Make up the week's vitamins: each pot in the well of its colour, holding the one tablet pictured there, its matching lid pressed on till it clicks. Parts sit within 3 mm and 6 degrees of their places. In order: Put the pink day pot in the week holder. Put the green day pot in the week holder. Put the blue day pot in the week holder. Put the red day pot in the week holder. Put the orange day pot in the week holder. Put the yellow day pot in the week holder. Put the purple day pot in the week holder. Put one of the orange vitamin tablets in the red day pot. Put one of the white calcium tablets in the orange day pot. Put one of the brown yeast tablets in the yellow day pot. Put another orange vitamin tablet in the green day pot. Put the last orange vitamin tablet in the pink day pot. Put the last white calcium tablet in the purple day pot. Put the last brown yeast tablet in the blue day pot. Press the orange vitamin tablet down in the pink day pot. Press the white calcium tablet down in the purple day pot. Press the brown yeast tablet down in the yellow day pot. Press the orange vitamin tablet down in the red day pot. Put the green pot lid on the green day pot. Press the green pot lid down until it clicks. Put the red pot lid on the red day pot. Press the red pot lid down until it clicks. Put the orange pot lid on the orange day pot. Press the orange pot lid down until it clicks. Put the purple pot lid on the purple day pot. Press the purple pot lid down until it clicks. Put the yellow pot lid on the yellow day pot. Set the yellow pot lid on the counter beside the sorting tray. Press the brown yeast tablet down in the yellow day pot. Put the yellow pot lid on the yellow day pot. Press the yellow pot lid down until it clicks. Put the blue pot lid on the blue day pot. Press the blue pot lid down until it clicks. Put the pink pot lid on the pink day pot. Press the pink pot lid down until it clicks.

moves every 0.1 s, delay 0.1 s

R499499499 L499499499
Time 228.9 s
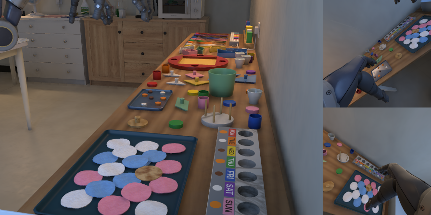C521 R478517434500600500596500473096t515488623i521606624m504606625r487607622l472604602e400516413 L444528514500600500404500527096t515512623i521394624m504394625r487393622l472396602e376536507

B503503501
B510511502
R500500500 B520521504
B529530506
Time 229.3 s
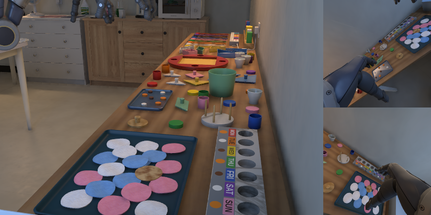C521 R481516436500600500596500473096t515488623i521606624m504606625r487607622l472604602e403515414 L446527516500600500404500527096t515512623i521394624m504394625r487393622l472396602e379536509

B536536507
B540540508
B541542508
L497499499 B538540508
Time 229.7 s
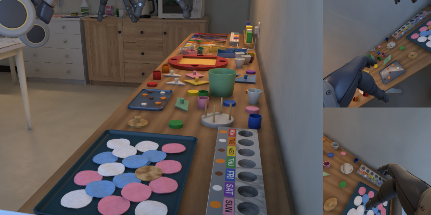C521 R503517452500600500597500475096t515488623i521606624m504606625r487607622l472604602e422515426 L467528531500600500403500525096t515512623i521394624m504394625r487393622l472396602e396536520

B533534507
B526527506
R495498497 B518518504
B508508501
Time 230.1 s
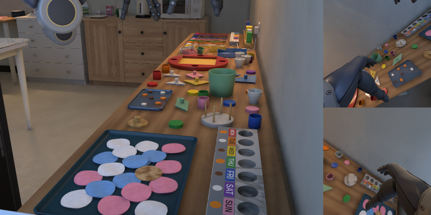C521 R520517465500600500597500477096t515488623i521606624m504606625r487607622l472604602e441516439 L482528544499600500403500523096t515512623i521394624m504394625r487393622l472396602e413536532

hold
hold
hold
hold
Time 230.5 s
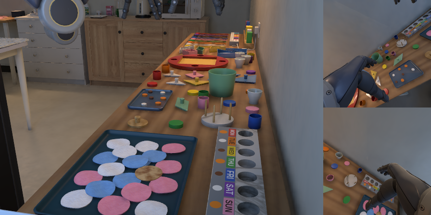C521 R520516465500600500597500477096t515488623i521606624m504606625r487607622l472604602e444516440 L482527543500600500403500523096t515512623i521394624m504394625r487393622l472396602e416536533

hold
hold
hold
hold
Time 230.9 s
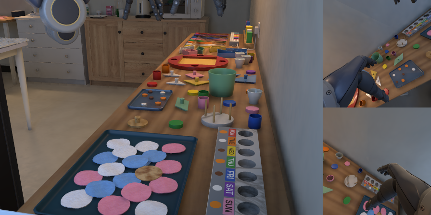C521 R521517466500600500597500477096t515488623i521606624m504606625r487607622l472604602e444516441 L483528544499600500403500523096t515512623i521394624m504394625r487393622l472396602e416536534

hold
hold
R499502500 L499502500e500502501
R500507500e501507500 L500508500e500508501
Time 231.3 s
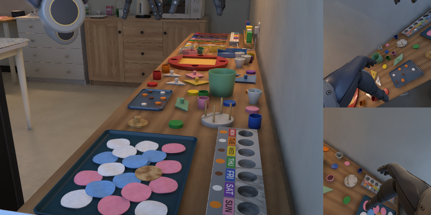C521 R521517466500600500597500477096t515488623i521606624m504606625r487607622l472604602e444516441 L483528544500600500403500523096t515512623i521394624m504394625r487393622l472396602e416536534

R499513499e501514500 L499514499e500514501
R499518499e500519500 L498518499e500519500
R498523499e499522499 L498522499e500521495
R498525499e498523499 L499524499e499521493
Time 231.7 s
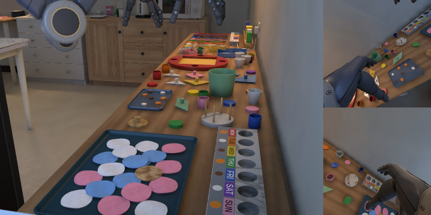C521 R521524466500600500597500477096t515488623i521606624m504606625r487607622l472604602e444521441 L483535544500600500403500523096t515512623i521394624m504394625r487393622l472396602e416542533

R499523499e499522500 L499523499e499520494
R499520499e500520500 L499521499e500520498
R499519499e500520500 L499519499e500520501
R499518499e501519500 L498518500e500520504
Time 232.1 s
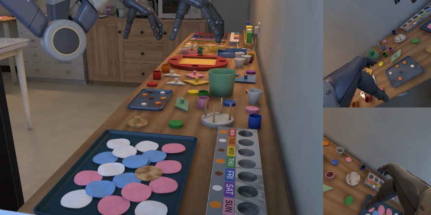C521 R521535466500600500597500477096t515488623i521606624m504606625r487607622l472604602e443531440 L483545544500600500403500523096t515512623i521394624m504394625r487393622l472396602e415551530

R498520500e500520500 L498519500e500520501
R498518500e501519500 L499518499e501520502
R499518499e501519500 L499519498e500520501
R499518499e501519500 L499519499e500520502
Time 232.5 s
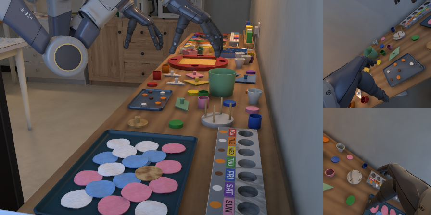C521 R521543466500600500597500477096t515488623i521606624m504606625r487607622l472604602e443540440 L483554544500600500403500523096t515512623i521394624m504394625r487393622l472396602e415560531

R499520499e500520500 L499519500e500520501
R499519499e500520500 L499519499e500520501
R498519499e500520500 L498519499e500520502
R498516499e502518501 L498515500e501520508
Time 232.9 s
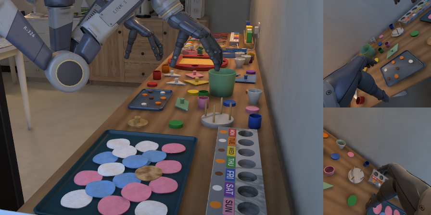C521 R521552466500600500597500477096t515488623i521606624m504606625r487607622l472604602e443549440 L483563544500600500403500523096t515512623i521394624m504394625r487393622l472396602e415569531

R499510499e503514501 L499510500e502516513
R499503500 Le501508508
R499500500
hold
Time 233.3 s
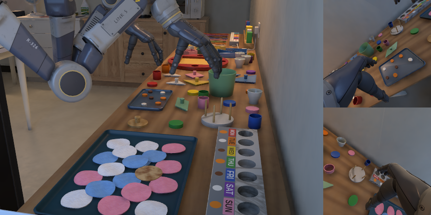C521 R521556466500600500597500477096t515488623i521606624m504606625r487607622l472604602e444555441 L483567544500600500403500523096t515512623i521394624m504394625r487393622l472396602e416576534

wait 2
R499500499 L499500499
Rr500499500
Ri501500500m501500500r500482501l500495503
Ri502500500r501452490l503467506
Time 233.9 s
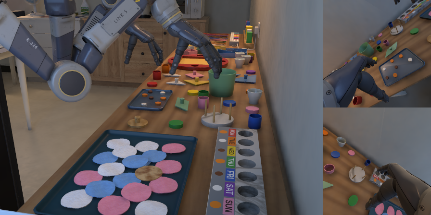C521 R521556466500600500597500477096t515488623i521606624m504606625r487606622l472604602e444555441 L483567544500600500403500523096t515512623i521394624m504394625r487393622l472396602e416576534

Ri502500500m502500500r502439461l507440489
Rr502458450l507444459
Rl502473455
Rr501498482l501496474
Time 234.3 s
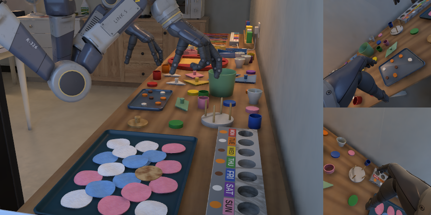C521 R521556466500600500597500477096t515488623i523605624m506606625r489542585l478542590e444555441 L483567544500600500403500523096t515512623i521394624m504394625r487393622l472396602e416576534

hold
R499499500t500503501i500494501m500497500r500500495l501501496
R501500507500497500500t500511501i500485501m500488500
R503501515500494500500t500511501i500486501m500488500l500500497
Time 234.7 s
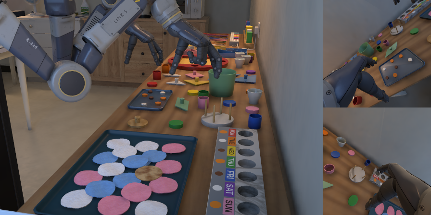C521 R521556466500600500597500477096t515488623i523604625m506606625r490540567l479539562e444555441 L483567544500600500403500523096t515512623i521394624m504394625r487393622l472396602e416576534

R506507525500493500500t500512500i501489500m500488500
R509513534500492500500t500511500i501489500m500488500
R510518539500492499500t500512500i500489500m500488500
R510521540501492499500t500513500i500491500m500488500
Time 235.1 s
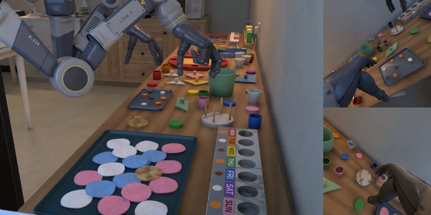C521 R524560477499600499599501488069t515504624i524586626m506589625r490540566l479539560e445553444 L483567544500600500403500523096t515512623i521394624m504394625r487393622l472396602e416576534

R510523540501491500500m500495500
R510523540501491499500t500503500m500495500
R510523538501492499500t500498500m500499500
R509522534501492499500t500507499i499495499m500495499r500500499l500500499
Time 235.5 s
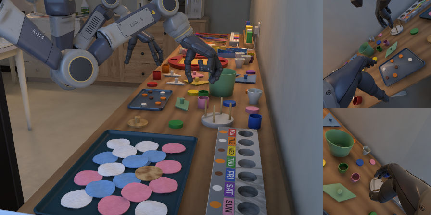C521 R530570495500600500600500501047t515516624i524577626m506579625r490540566l479539560e446549450 L483567544500600500403500523096t515512623i521394624m504394625r487393622l472396602e416576534

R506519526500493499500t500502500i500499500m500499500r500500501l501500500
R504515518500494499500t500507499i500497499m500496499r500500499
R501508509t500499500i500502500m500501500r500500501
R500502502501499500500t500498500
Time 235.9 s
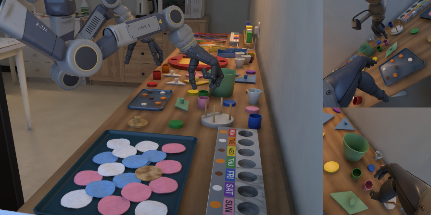C521 R533578506500600499599500511042t515519624i524575625m506576625r490540566l479539559e448544454 L483567544500600500403500523096t515512623i521394624m504394625r487393622l472396602e416576534

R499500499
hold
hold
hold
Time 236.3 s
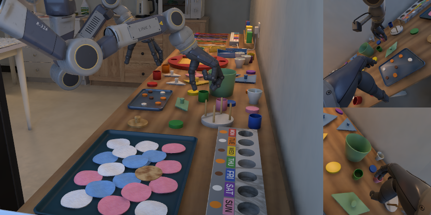C521 R533579508500600500599500513044t515517624i523576625m506576625r490540566l479539560e448544455 L483567544500600500403500523096t515512623i521394624m504394625r487393622l472396602e416576534

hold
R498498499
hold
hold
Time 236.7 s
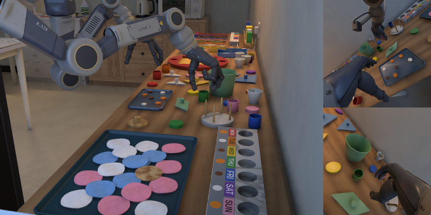C521 R533579508500600500599500513044t515517624i523576625m506576625r490540566l479539560e448544455 L483567544500600500403500523096t515512623i521394624m504394625r487393622l472396602e416576534

hold
R504495496504503500500
R511490493509507500500
R517491491511509501500
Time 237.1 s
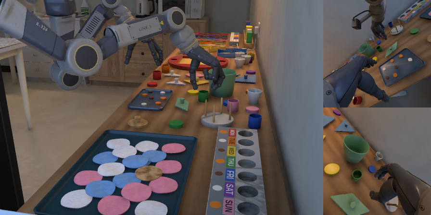C521 R535578507500600504600500509044t515517624i523576625m506576625r490540566l479539560e448544454 L483567544500600500403500523096t515512623i521394624m504394625r487393622l472396602e416576534

R521495490511509501500
R523498489512509500500
R524499489512510499500
R523501489512510499500
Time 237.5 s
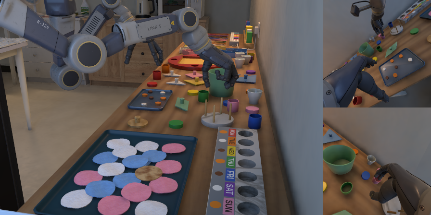C521 R545576503501598522600500495044t515517624i523576625m506576625r490540566l479539560e451541452 L483567544500600500403500523096t515512623i521394624m504394625r487393622l472396602e416576534

R522502490512509498500
R518506491511509498500
R513506492510508498500
R506503496506505498500
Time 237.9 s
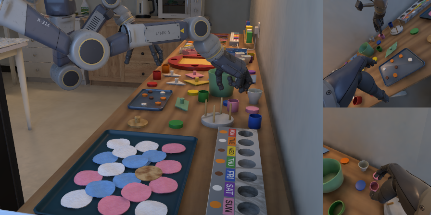C521 R555578500507592538598501481044t515517624i523576625m506576625r490540566l479539560e454538450 L483567544500600500403500523096t515512623i521394624m504394625r487393622l472396602e416576534

R501501498
hold
hold
R499513499
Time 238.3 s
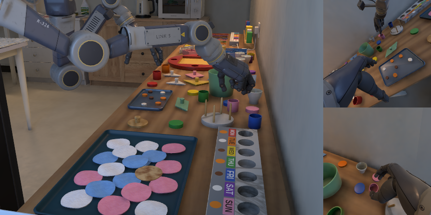C521 R556579499509591541598500478044t515517624i523576625m506576625r490540566l479539560e454539450 L483567544500600500403500523096t515512623i521394624m504394625r487393622l472396602e416576534

R499526498
R498525497
R499515498t500504500i500496500m500496500
R499507499t500505500
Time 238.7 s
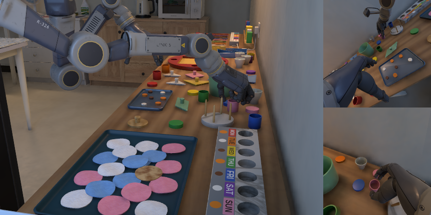C521 R556588499509591541598500478044t515517624i523576625m506576625r490540566l479539560e454539449 L483567544500600500403500523096t515512623i521394624m504394625r487393622l472396602e416576534

Ri500496500m500496500
R498500500t500504500i500496500m500496500
Rt500503500i500496500m500496500
Rt500503500i500496500m500496500
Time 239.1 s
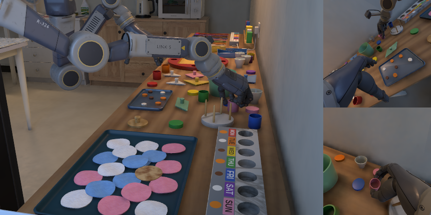C521 R556590499509591541598500478033t515523624i523570625m506570625r490540566l479539560e454539450 L483567544500600500403500523096t515512623i521394624m504394625r487393622l472396602e416576534

R499497499t500498500i500501500m500496500
R499490498m500496500
R498480497t500503500i500498500m501500500
R497468491501501500500t500510498i500495499m500500499r500501498l500500499
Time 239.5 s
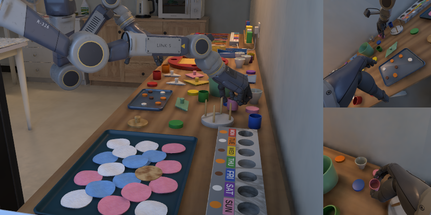C521 R556587499509591541598500478033t515521624i524571625m506567625r490540566l479539560e454539449 L483567544500600500403500523096t515512623i521394624m504394625r487393622l472396602e416576534

R497460483t501512498i500494499m500498499r500500497l500500497
R495460472500501500500t501508499i499496499r500500497
R493466463500502500500t501508499i499495499m500496499r500500497l501500497
R493473455500502500500t501509498m500495498r500500497
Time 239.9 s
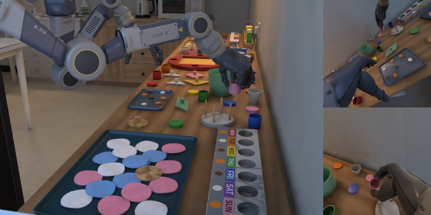C521 R554570489510591541597500476030t515524624i524569625m506568625r490540563l479539557e452543446 L483567544500600500403500523096t515512623i521394624m504394625r487393622l472396602e416576534

R492480451t501511498i499494499r500500497l501501498
R491487448500501500500t501512497i499493498r500500497l500500498
R491492447500502500500l500500498
R492495447500502501500r500501497l500500498
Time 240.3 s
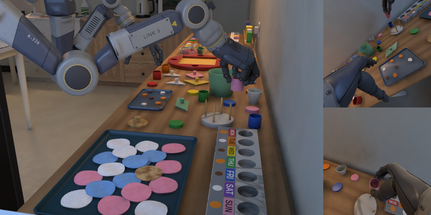C521 R551563467512590541596499473029t515524624i523569625m506567625r490540560l479539554e450549438 L483567544500600500403500523096t515512623i521394624m504394625r487393622l472396602e416576534

R492497448500502501500l500501498
R492500448
R491502447500501500500
R491503447500502500500r499501499l500501499
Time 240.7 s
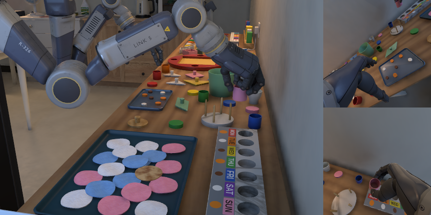C521 R548562444512591541596500471029t515524624i523569625m506567625r490541557l479540552e448554430 L483567544500600500403500523096t515512623i521394624m504394625r487393622l472396602e416576534

R491505447500502500500
R492506447500502500500
R492507448t502512498i500494499r500502499l500501499
R492508448500501500500
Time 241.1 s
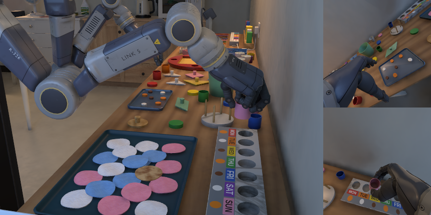C521 R544565421513590540595500468029t515524624i523569625m506567625r490542556l478541551e445557422 L483567544500600500403500523096t515512623i521394624m504394625r487393622l472396602e416576534

R491509449499502500500
R491510449499502500500
R492512449500502500500
R492513449500502500500
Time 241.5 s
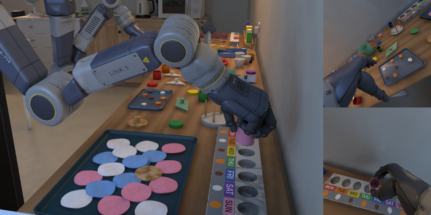C521 R540569397514591540594500466029t516525624i524569625m506568625r490543556l478542550e444557414 L483567544500600500403500523096t515512623i521394624m504394625r487393622l472396602e416576534

R492513450500502500500
R492514452500502499500
R492516455500502499500
R494515466500502500500
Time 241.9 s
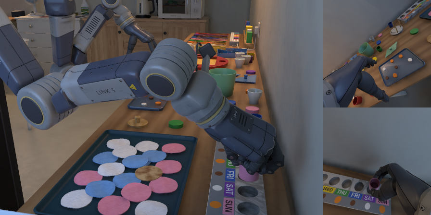C521 R537576375516590540593500463029t516525624i524569625m506568625r490543556l478542550e443555405 L483567544500600500403500523096t515512623i521394624m504394625r487393622l472396602e416576534

R496512477499502500500
R497507489
hold
hold
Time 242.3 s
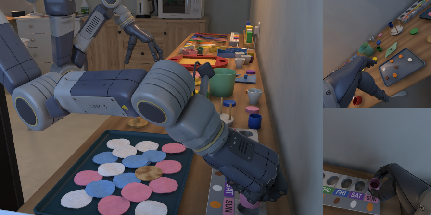C521 R536581367516591539592500462029t516525624i524569625m506568625r490543556l478542550e443554401 L483567544500600500403500523096t515512623i521394624m504394625r487393622l472396602e416576534

hold
hold
R499500501
R499500502
hold
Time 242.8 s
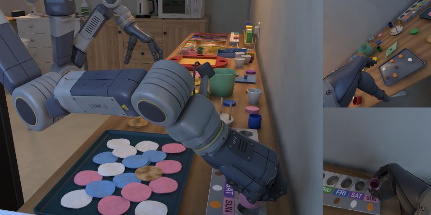C521 R536581367516591539592500461029t516525624i524569625m506568625r490543556l478542550e443554401 L483567544500600500403500523096t515512623i521394624m504394625r487393622l472396602e416576534

hold
hold
R499502498505500507500
R499506496508500513500
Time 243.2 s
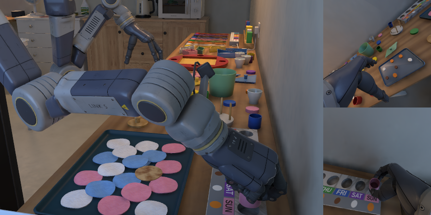C521 R536581367515591540592502462029t516525624i524569625m506568625r490543556l478542550e443554401 L483567544500600500403500523096t515512623i521394624m504394625r487393622l472396602e416576534

R499506496506501510500
R500506499
R502503500
R503501499499500498500
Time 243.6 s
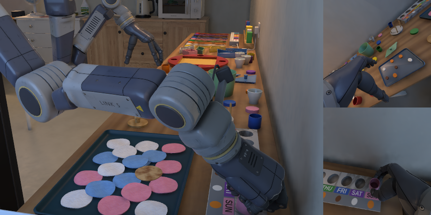C521 R536584366505588547591516461029t516525624i524569625m506568625r490543556l478542550e447547397 L483567544500600500403500523096t515512623i521394624m504394625r487393622l472396602e416576534

R500501500497500493500
R495503502496500490500
R494506502496500492500
R496508502498500496500
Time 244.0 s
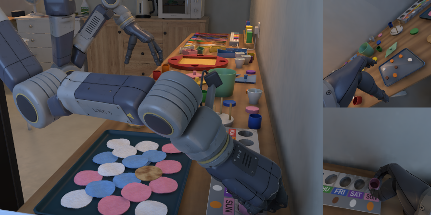C521 R536585366514589543592505461029t516524624i524569625m506567625r490543556l478542550e444552399 L483567544500600500403500523096t515512623i521394624m504394625r487393622l472396602e416576534

R498507501
hold
hold
hold
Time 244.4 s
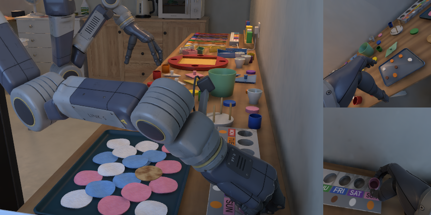C521 R535586366516590542592502461029t516524625i524568625m506567624r490543556l478542550e442554400 L483567544500600500403500523096t515512623i521394624m504394625r487393622l472396602e416576534

Rt500507499i499497500m500498500
R498502501t501500500i500499500m500499500
R498500501t500499500i500501500m500502500
R499495500t500497500i500502500m500503500
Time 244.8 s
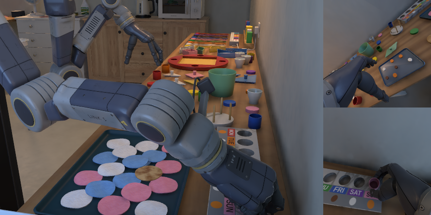C521 R535587366515590542592502461031t517523625i524569626m507568625r490543556l478542550e442554401 L483567544500600500403500523096t515512623i521394624m504394625r487393622l472396602e416576534

R499485500t500497500i500504500m500504500
R499477504500499500500t500494500i500506500m500506500r500499502l500499501
R500477519499497500500t499496500r500496504l501498505
R500481535498494500500t499498500i499502500r500499505l500499504
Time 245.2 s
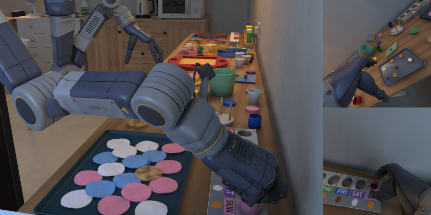C521 R535580368515590542592502462041t516518625i524575626m507574625r490542557l478541551e443553400 L483567544500600500403500523096t515512623i521394624m504394625r487393622l472396602e416576534

R499487547498493501500i499501500m500502501r500499503l501498504
R499492552498494501500r500501504l501499504
R499495554498495500500l501499504
R499496554498495500500r500501503
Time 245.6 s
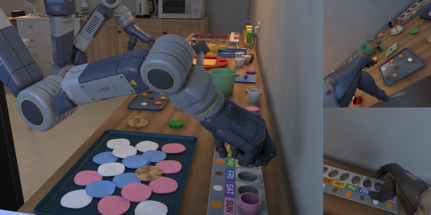C521 R535575389511591539596502471044t515517625i524576626m507576626r490541563l479539557e442557408 L483567544500600500403500523096t515512623i521394624m504394625r487393622l472396602e416576534

R499496554498495501500r500500502
R499497553498495501500l500500501
R499497553499496500500r500499501
R499497554499496500500r500499501 L499500500
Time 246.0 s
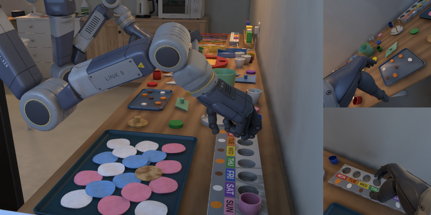C521 R535574413507593537597502478044t515517625i524576626m507576626r490541565l479539559e439561416 L483567544500600500403500523096t515512623i521394624m504394625r487393622l472396602e416576534

R499497554498495500500
R499498553498495500500
R499498553499496500500
R499498553499496500500
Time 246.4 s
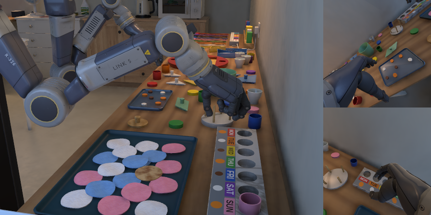C521 R535573437504594535599501484044t515517625i523576626m507576626r490540566l479539560e438562424 L483567544500600500403500523096t515512623i521394624m504394625r487393622l472396602e416576534

R499499553498495500500
R499499554498495500500
R499499554499496500500
R499499553499496499500
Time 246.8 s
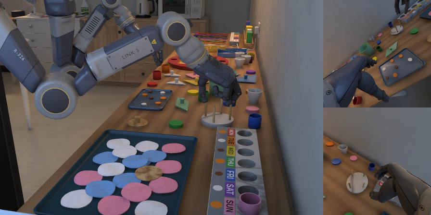C521 R535573461502595532600501491044t515517625i523576626m507576626r490540566l479539560e440561430 L483567544500600500403500523096t515512623i521394624m504394625r487393622l472396602e416576534

R499499553499496499500
R498500552498496500500
R498500553498495500500
R499501553498495499500
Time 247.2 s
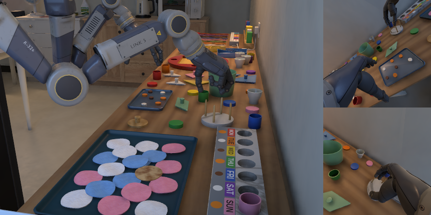C521 R535573485500596530600501498044t515517625i523576626m507576626r490540566l479539560e443556439 L483567544500600500403500523096t515512623i521394624m504394625r487393622l472396602e416576534

R499502553499495499500
R498503552499495499500
R498504551498495499500
R499506547498495499500
